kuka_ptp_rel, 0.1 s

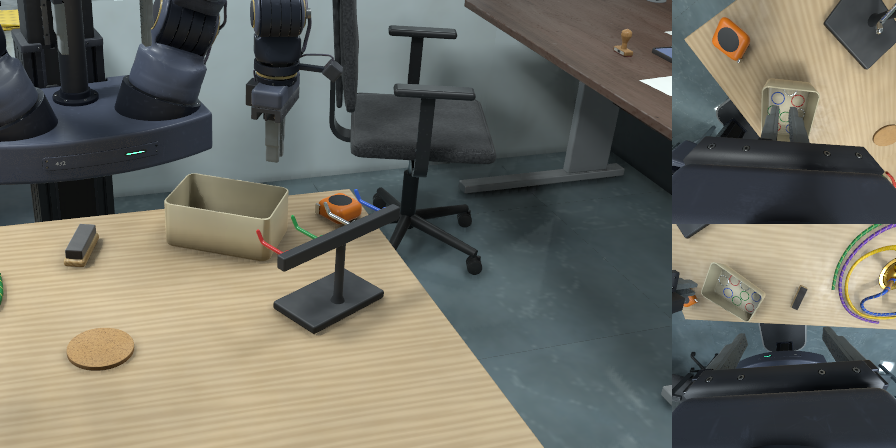R joints -29 27 8 72 -20 93 38, 443 -44 348, 0 0 -100, 0 -100 0, 110. L joints -9 33 -3 86 -20 65 66, 515 196 165, 0 0 -100, 77 -64 0, 14. Torso joints 494. Camera 1750 -354 782, -77 42 -48, 45 89 5

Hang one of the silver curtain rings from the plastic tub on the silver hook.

L: PTP_REL {A1 -0.20, A2 2.69, A3 -0.12, A4 -0.88, A5 -0.12, A6 -1.67, A7 0.79}
